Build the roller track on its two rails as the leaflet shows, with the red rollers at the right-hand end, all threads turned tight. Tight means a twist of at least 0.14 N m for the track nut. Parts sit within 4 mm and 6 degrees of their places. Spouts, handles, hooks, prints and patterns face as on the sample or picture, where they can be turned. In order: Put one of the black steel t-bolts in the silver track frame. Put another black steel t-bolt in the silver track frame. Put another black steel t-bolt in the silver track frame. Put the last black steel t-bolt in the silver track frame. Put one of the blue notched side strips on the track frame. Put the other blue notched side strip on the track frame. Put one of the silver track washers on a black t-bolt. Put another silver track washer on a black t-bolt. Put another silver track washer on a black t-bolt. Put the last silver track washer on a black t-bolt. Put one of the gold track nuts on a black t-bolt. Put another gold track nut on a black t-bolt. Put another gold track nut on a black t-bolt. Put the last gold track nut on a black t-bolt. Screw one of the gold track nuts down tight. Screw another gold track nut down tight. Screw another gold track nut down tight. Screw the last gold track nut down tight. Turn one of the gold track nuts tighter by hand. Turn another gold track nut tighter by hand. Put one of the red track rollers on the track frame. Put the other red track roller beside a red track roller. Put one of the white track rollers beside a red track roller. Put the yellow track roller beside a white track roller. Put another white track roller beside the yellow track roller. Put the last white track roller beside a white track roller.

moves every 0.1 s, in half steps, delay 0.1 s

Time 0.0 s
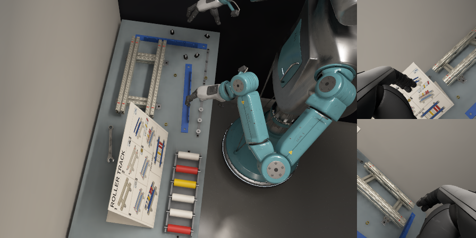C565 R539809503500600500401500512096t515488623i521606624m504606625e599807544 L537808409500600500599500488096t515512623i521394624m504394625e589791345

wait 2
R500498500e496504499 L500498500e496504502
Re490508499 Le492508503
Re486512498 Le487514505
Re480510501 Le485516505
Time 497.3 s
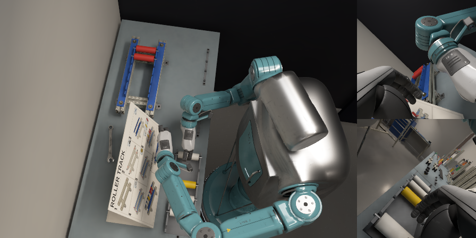C565 R527882388498599486487486402039t515519624i521573625m504574625e587860449 L501856392492591541514542410039t515480624i521426625m504426625e536802289

R507534498
R501532499
R500530500
R500518500
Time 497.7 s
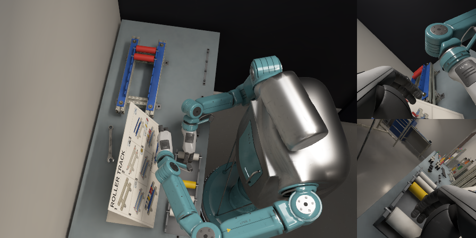C565 R528889388498599486487486402039t515519624i521573625m504574625e591860448 L501856392492591541514542410039t515480624i521426625m504426625e536802289

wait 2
R500500500
Rt501503500i500498500m500497500
Rt501505500i500496500m500495500
Rm500495500
Rt500504500i500496500m500495500
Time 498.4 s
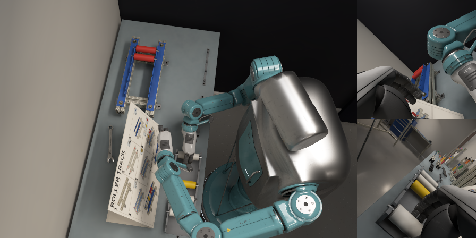C565 R528891388498599486487486402036t515521624i521572625m504572625e591860449 L501856392492591541514542410039t515480624i521426625m504426625e536802289

Rt500504500i500496500m500495500
Rm500495500
Rt500499500i500496500m500500499
Rt500504499i500499500m500498499
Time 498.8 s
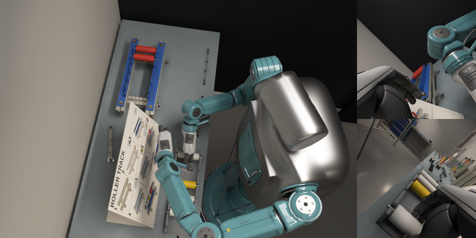C565 R528891388498599486487486402027t515525624i521567625m504567626e591860449 L501856392492591541514542410039t515480624i521426625m504426625e536802289

Rt501511497i500495498m500496498
Rt501518495i500491497m500493498
R500496500t501518495i499490497
R500474500m500493498
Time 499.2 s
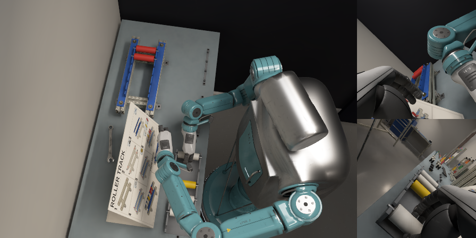C565 R528891388498599486487486402024t515527624i521566625m504566625e591860449 L501856392492591541514542410039t515480624i521426625m504426625e536802289

R497452506
R484442529506500500500
R470444556510500498500e454492523
R458452581514500497500e445486533
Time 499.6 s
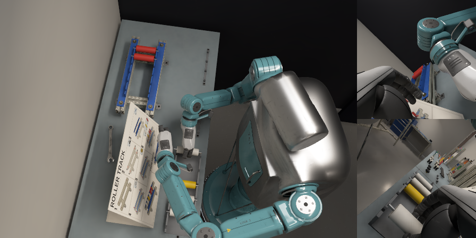C565 R526881392498599489487489401024t515527624i520566625m504566625e588859450 L502856392492591541514542410039t515480624i521426625m504426625e536802289

R451460594515500498500e439480545
R446464600517498497500e438472552
R446464600517498497500e437456570
R446464600518500498500e441436590
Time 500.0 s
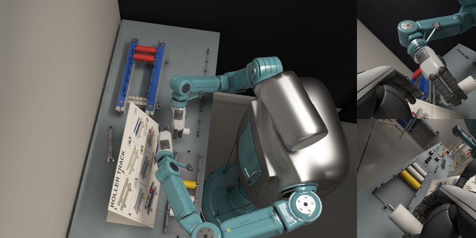C565 R515872412500600500488500401024t515527624i520566625m504566625e575855459 L501856392492591541514542410039t515480624i521426625m504426625e536802289

R446464602518500498500e446434581
R446464602518500498500e453430571
R446466600518500498500e457432558
R447470601518500498500e461428554
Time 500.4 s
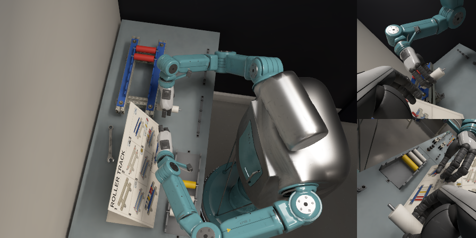C565 R503865435502599513488513402024t515527624i520566625m504566625e563841476 L501856392492591541514542410039t515480624i521426625m504426625e536802289

R446474602515498498500e463434542
R444484604517498499500
R444492604518500498500
R444496604518500498500
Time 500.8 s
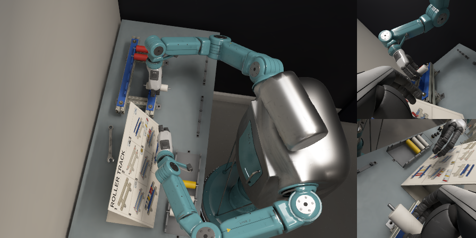C565 R493860454503597524489524404024t515527624i520566625m504566625e555828484 L501856392492591541514542410039t515480624i521426625m504426625e536802289

R444500604518498498500
R447510598518498498500
R452518589517500499500
R463524566514500499500
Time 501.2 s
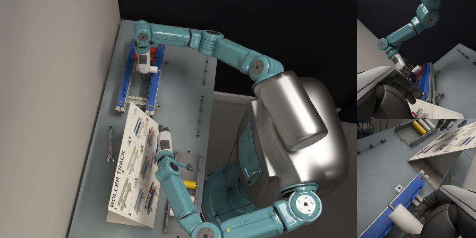C565 R479861479505593537490537408024t515527624i520566625m504566625e546819483 L501856392492591541514542410039t515480624i521426625m504426625e536802289

R476528541510498501500
R489520517
R496508504
hold
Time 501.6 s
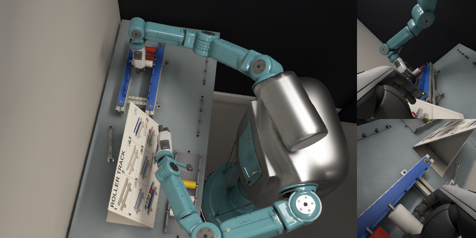C565 R475865487505591541490542410024t515527624i520566625m504566625e541817480 L501856392492591541514542410039t515480624i521426625m504426625e536802289

hold
hold
hold
R500512500502500504500
R501522499502498507500
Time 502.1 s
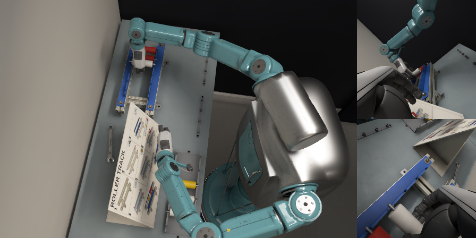C565 R475865487504591542490542410024t515527624i520566625m504566625e541817480 L501856392492591541514542410039t515480624i521426625m504426625e536802289

R503522500500498506500
R500518500
R500518500
R499518499
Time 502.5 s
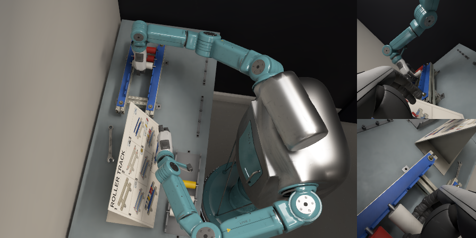C565 R475869487501591542490542410024t515527624i520566625m504566625e543819481 L501856392492591541514542410039t515480624i521426625m504426625e536802289

R500510500
R500502500
hold
hold
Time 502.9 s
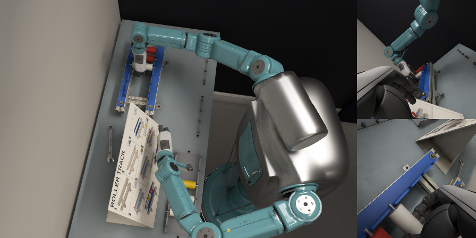C565 R475872487501591542490542410024t515527624i520566625m504566625e543820480 L501856392492591541514542410039t515480624i521426625m504426625e536802289

Rt500508498i500495499m500496499
Rt499500500i500499500m500499500
R500500500t500499500i500501500m500501500
Rt500499500i500502500m500502500
Rt500499500i500502500m500503500
Rt500498500i500503500m500503500
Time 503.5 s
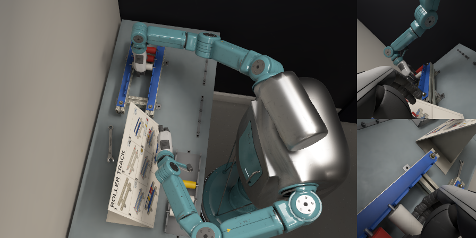C565 R475872487501591542490542410028t515525624i520568625m504568626e543820480 L501856392492591541514542410039t515480624i521426625m504426625e536802289

Rt500495500i500505500m500505499
Rt500496500i500504500
hold
Rm500501500
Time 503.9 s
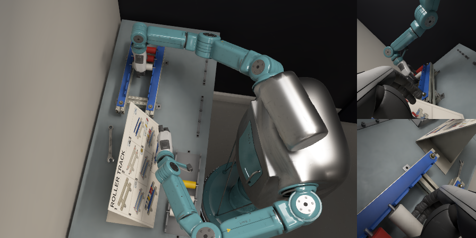C565 R475872487501591542490542410036t515521624i521573625m504573625e543820480 L501856392492591541514542410039t515480624i521426625m504426625e536802289

R500498500 L490496499
R500494497 L476488497
R500486494 L459478494
R501480490i501501500 L445470492
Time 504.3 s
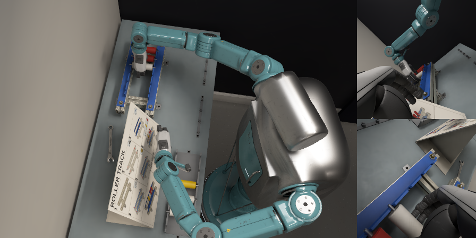C565 R475871487501591542490542410038t515520624i521573625m504574625e543820481 L499855392492591541514542410039t515480624i521426625m504426625e536803289

R499472486 L443472494
R499466483 L454478493
R503466473 L472486495
R514472458494500500500 L487494499
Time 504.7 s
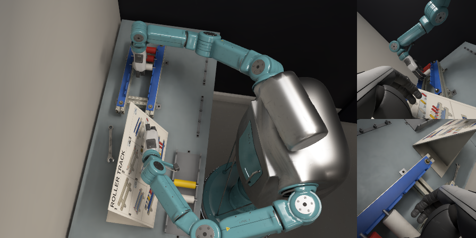C565 R475866484500591543490542410038t515520624i521574625m504574625e543819481 L488849390493591541514542410039t515480624i521426625m504426625e536804293

R523478437492500500500 L497498500
R531480414489500500500
R537484395486500501500
R541490388484502499500
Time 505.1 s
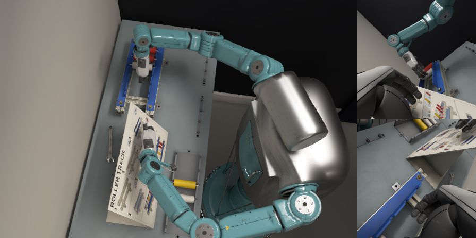C565 R480860471500593538490538408038t515520624i521574625m504574625e546821482 L487848390493591541514542410039t515480624i521426625m504426625e535804294

R543496387482502499500
R542498384482500499500
R542500384483500501500
R541502385484502499500
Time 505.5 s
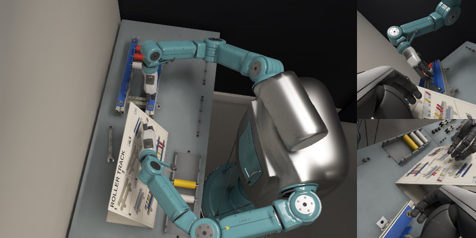C565 R489859446500596527489527404038t515520624i521574625m504574625e550828480 L487849390492591541514542410039t515480624i521426625m504426625e535804294

R541510385484502499500
R540520387483500501500
R541528388483500501500e517548453
R541530391483500501500e518548448
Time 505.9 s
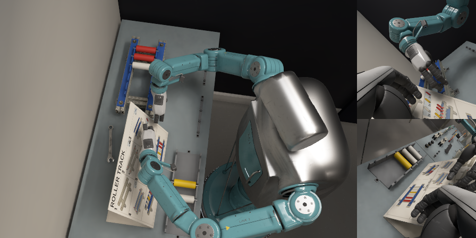C565 R498861422500599516488516402038t515520624i521574625m504574625e552837473 L487849390492591541514542410039t515480624i521426625m504426625e535804294

R540532390485500502500
R540534390485500502500
R540534390485502502500
R540532390483502501500
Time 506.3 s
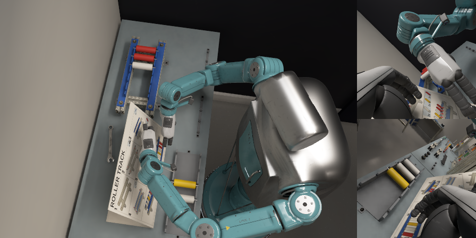C565 R507868398499600505488505401038t515520624i521574625m504574625e556846462 L487849390492591541514542410039t515480624i521426625m504426625e536804294

R543532389484500499500
R541532391486500501500e529534434
R536530400486500503500
R531526414487500502500
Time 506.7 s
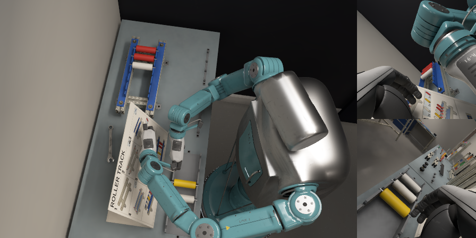C565 R516875374499600494487494401038t515520624i521574625m504574625e561854449 L487849390492591541514542410039t515480624i521426625m504426625e536804294

R525518435490500502500
R517512458494500500500
R509508478497500500500
R503504491497500500500
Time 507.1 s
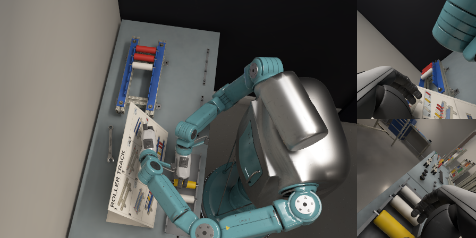C565 R522879359498599487487487402038t515520624i521574625m504574625e565857441 L487848390492591541514542410039t515480624i521426625m504426625e536804294

hold
hold
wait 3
L499502501
hold
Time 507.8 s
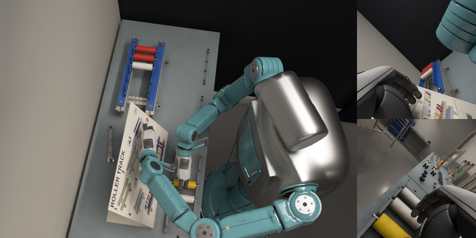C565 R522880358498599486487486402038t515520624i521574625m504574625e566857441 L487849390492591541514542410039t515480624i521426625m504426625e536804294

hold
hold
R507516498
R513532498500502500500
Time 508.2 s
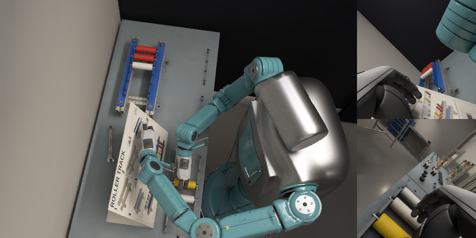C565 R522880358498599486487486402038t515520624i521574625m504574625e566857441 L486849390492591541514542410039t515480624i521426625m504426625e536804294

R511538497
R506534500
R503534500
R500530500
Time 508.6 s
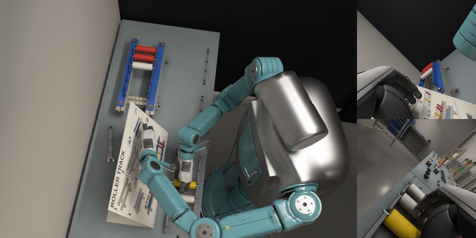C565 R524888357498599486486486402038t515520624i521574625m504574625e570858441 L486849390492591541514542410039t515480624i521426625m504426625e536804294

R500518500
hold
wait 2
Rt500504500i500496500m500496500
hold
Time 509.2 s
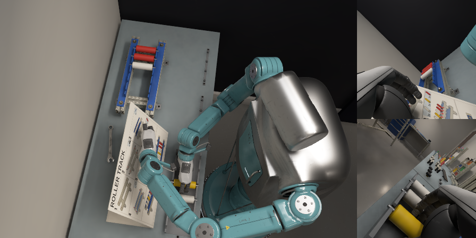C565 R524891357498599486486486402038t515520624i521574625m504574625e571858442 L486849390492591541514542410039t515480624i521426625m504426625e536804294

Ri500496500m500496500
Rt500503500i500496500m500496500
Rt500503500i500496500m500496500
Ri500496500m500496500
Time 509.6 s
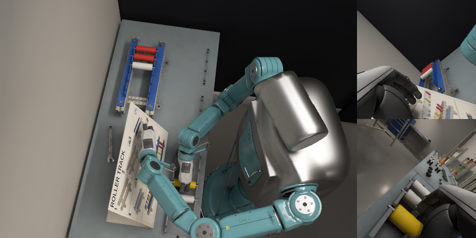C565 R524891357498599486486486402031t515524624i521570625m504569625e571858442 L486849390492591541514542410039t515480624i521426625m504426625e536804294

Rt500498500i500496500m500501500
Rt501505499i499498499m500499499
Rt501513497i499494498m501496498
Rt502519495i499491497m501494498
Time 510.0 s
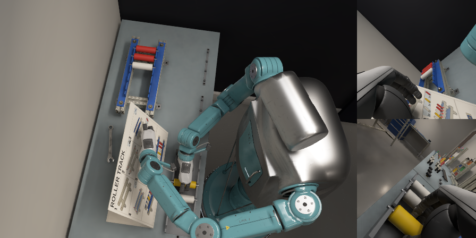C565 R524891357498599486486486402028t515524624i521567625m504568625e571858442 L486849390492591541514542410039t515480624i521426625m504426625e536804294

R500486500t501517496
R500460500i500489497m500494498
R498444520503500500500e487496505
R496444554507500498500
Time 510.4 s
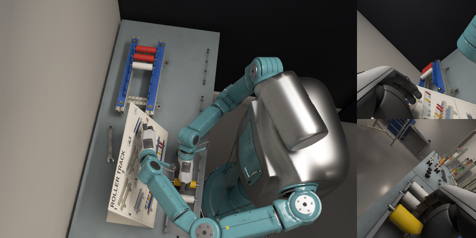C565 R524887357498599486486486402024t515527624i521567625m504567625e570858442 L486849390492591541514542410039t515480624i521426625m504426625e536804294

R495454588510500498500
R493466611513500498500
R490474619515498498500
R487476622517498497500e497468577
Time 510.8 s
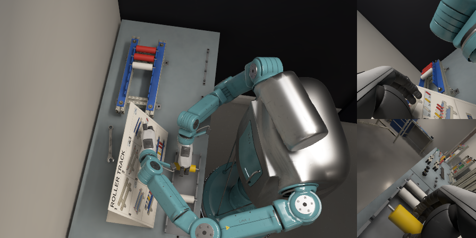C565 R523878371498600491486491401024t515527624i521566625m504567625e568855452 L486849390492591541514542410039t515480624i521426625m504426625e536805294

R483476621517500497500
R479476620517500497500
R472474618517500497500 L501500501
R465474617515500498500
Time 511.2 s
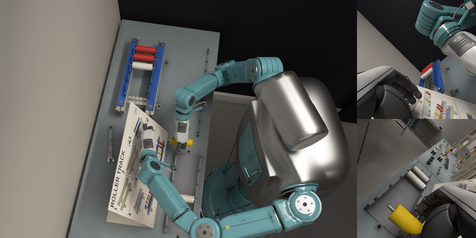C565 R519872400500600505487505401024t515527624i521566625m504567625e567847469 L487849390492591541514542410039t515480624i521426625m504426625e536804294

R460474616515500498500e488456551
R455474613517500497500e483458542
R447474609517500497500e477456533
R443474608517500499500
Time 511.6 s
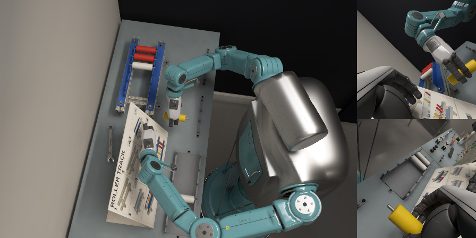C565 R512867422502599514487514402024t515527624i521566625m504567625e564838480 L487849390492591541514542410039t515480624i521426625m504426625e535805294

R437476606517500499500 L500500500
R432478603518498498500
R426484598517498497500
R421488596515500498500
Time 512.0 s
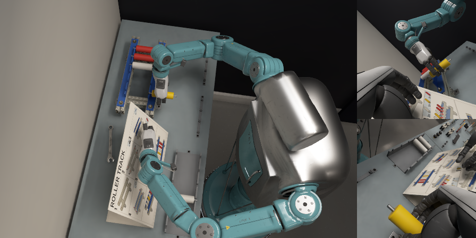C565 R497861449503596528488528405024t515527624i521566625m504567625e557828485 L487849390492591541514542410039t515480624i521426625m504426625e536804294

R423498592517500499500
R422512586517500499500
R435522570514500499500
R454528547510500501500
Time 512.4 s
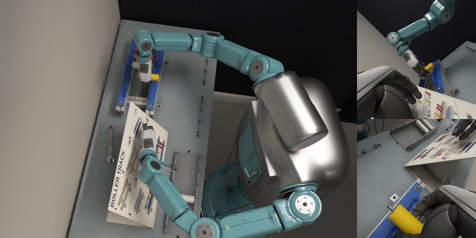C565 R481861469505592538489538408024t515527624i521566625m504567625e545821482 L487849390492591541514542410039t515480624i521426625m504426625e535804294

R474526525
R489514509
hold
hold
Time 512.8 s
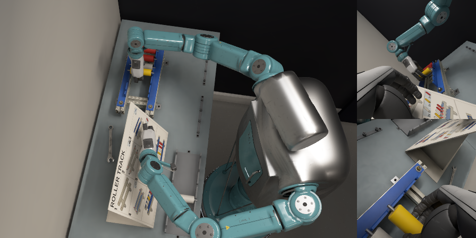C565 R474865476505591541488542410024t515527624i521566625m504567625e540819478 L487849390492591541514542410039t515480624i521426625m504426625e535804294

hold
R500512500501502501500
R500524500
R500526500
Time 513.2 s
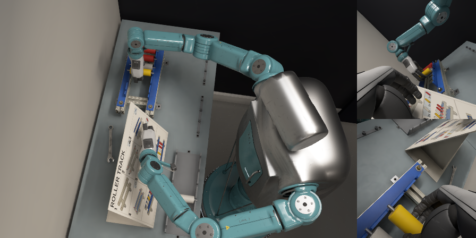C565 R474865476505591542488542410024t515527624i521566625m504567625e540819478 L487849390492591541514542410039t515480624i521426625m504426625e535804294

R499520501
R499518499
R499516499
R500510500
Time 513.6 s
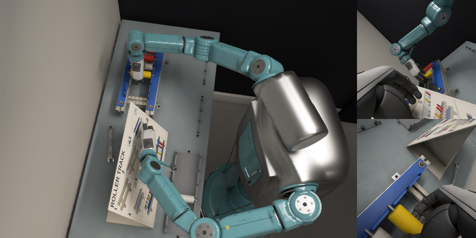C565 R474871476505591542487542410024t515527624i521566625m504567625e541821477 L487849390492591541514542410039t515480624i521426625m504426625e535804294

hold
hold
Rt502512497i500492498m500495499
Rt501504499i500497499m500498499
Rt500499500i500501500m500501500
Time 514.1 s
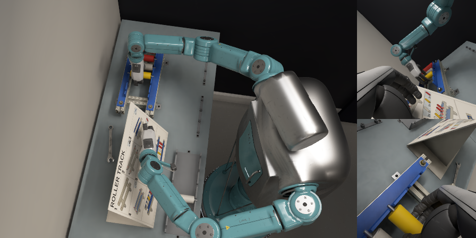C565 R474872476504591542487542410025t515527624i522566625m504567625e541821477 L487849390492591541514542410039t515480624i521426625m504426625e536804294

Rt500499500i500501500
Rt500499500i500502500m500502500
Rt500498500i500502500m500503500
Rt500496500i500504500m500504500
Ri500503500
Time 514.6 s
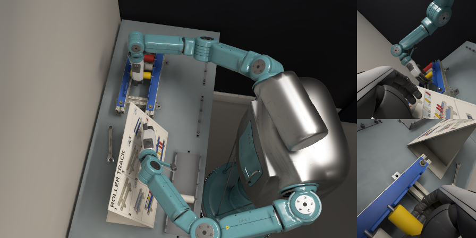C565 R474872476504591542487542410031t515524624i522569625m504570625e541821477 L487849390492591541514542410039t515480624i521426625m504426625e535804294

Rt500497500i500503500m500502500
Rt500498500
Rm500501500 L500498500
R500496497 L500482500
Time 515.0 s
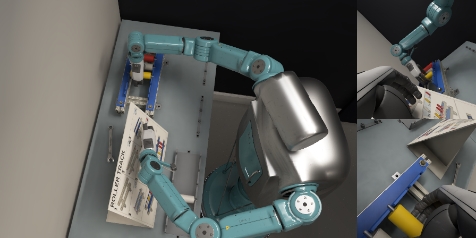C565 R474872476504591542487542410037t515521624i522573625m504573625e541821477 L487849390492591541514542410039t515480624i521426625m504426625e536804294

R500490494 L500464500e494470495
R500482492 L500450500e493458493
R498476490 L500444500
R497468486i499501500 L500448500
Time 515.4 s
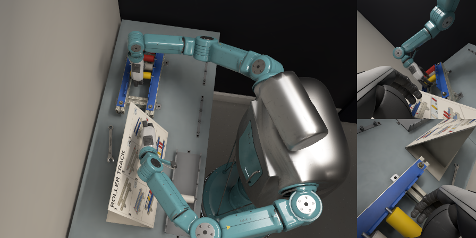C565 R474869475505591542487543410038t515520624i522573625m504574625e541821477 L487841390492591541514542410039t515480624i521426625m504426625e535799293

R499464480 L500462500
R514468470497500500500 L500480500
R532476456494502500500
R550482437490500502500
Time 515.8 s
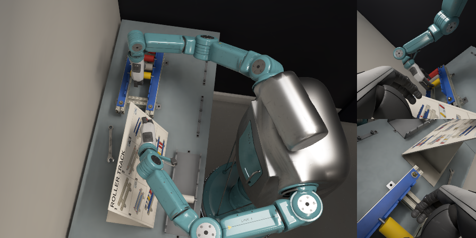C565 R475862469504591541487541410038t515520624i521574625m504574625e541820478 L487834390492591541514542410039t515480624i521426625m504426625e534794292

R564486420489500500500 L500500500
R570496407486500501500
R571508400486500501500
R568518397483500501500
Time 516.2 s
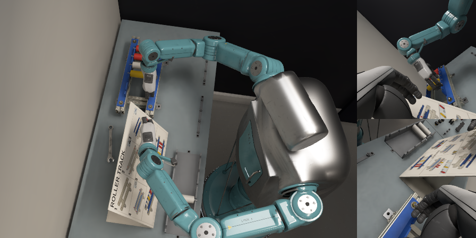C565 R489860451503594534487534407038t515520624i521574625m504574625e549826482 L487834390492591541514542410039t515480624i521426625m504426625e534794292

R566520397483500501500e535546483
R561520393483500501500
R555520390485500502500
R551522389486500501500
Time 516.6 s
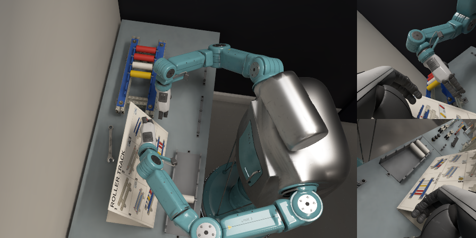C565 R503865429502597523486523404038t515520624i521574625m504574625e557835479 L487834390492591541514542410039t515480624i521426625m504426625e534794292

R547522388484500499500
R540522387483498501500
R535520385485498502500e508544439
R530520383485500502500e506544432
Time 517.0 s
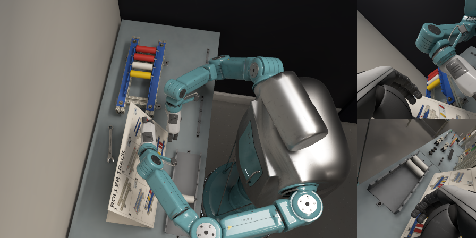C565 R513869404501599512487512402038t515520624i521574625m504574625e559843470 L487834390492591541514542410039t515480624i521426625m504426625e534794292

R524520380485500502500e504538428
R518520380485500502500e503532426
R515520381485500502500e503528423
R511520379485500502500e501524422
